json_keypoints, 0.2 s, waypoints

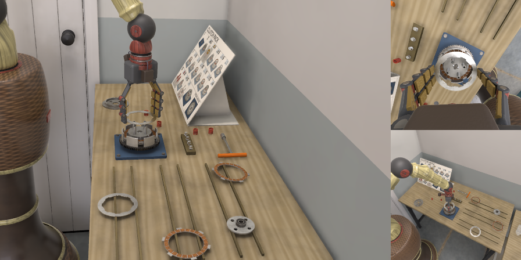R 528 -202 935, -1 0 -100, -84 -54 1, 102. Base. Camera 556 -1539 1544, 10 89 -44, 99 -8 6
{"arm": {"points": [529.6, -202.2, 1055.4, 579.7, -168.7, 935.1, 477.2, -234.6, 935.8]}, "base": [0.0, 0.0, 0.000]}

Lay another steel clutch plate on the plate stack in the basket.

{"arm": {"points": [529.7, -200.2, 1030.5, 577.6, -167.3, 910.2, 478.9, -230.8, 910.8]}}
